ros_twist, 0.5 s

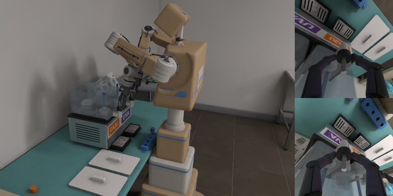R 330 -91 269, 22 17 -96, -60 80 0, 34, tips 0 -25 145, 0 26 146. L 331 93 268, 22 16 -96, -60 80 -1, 35, tips 0 26 145, 0 -25 146. Base. Camera -260 1303 868, 30 -88 -37, -94 -34 3

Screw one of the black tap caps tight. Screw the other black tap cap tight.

right_twist: {linear: {x: 0.001, y: 0.005, z: -0.001}, angular: {x: -0.01, y: 0.01, z: -2.03}}
right_gripper: {position: 0.018}
right_thumb: {thumb_x: 0.000, thumb_y: 0.007, thumb_z: -0.002}
right_index: {index_x: 0.000, index_y: -0.007, index_z: -0.002}
left_twist: {linear: {x: 0.001, y: 0.005, z: -0.001}, angular: {x: 0.00, y: 0.00, z: -2.04}}
left_gripper: {position: 0.018}
left_thumb: {thumb_x: 0.000, thumb_y: -0.013, thumb_z: -0.004}
left_index: {index_x: 0.000, index_y: 0.019, index_z: -0.007}
cmd_vel: {linear: {x: 0.000, y: 0.000}, angular: {z: 0.000}}
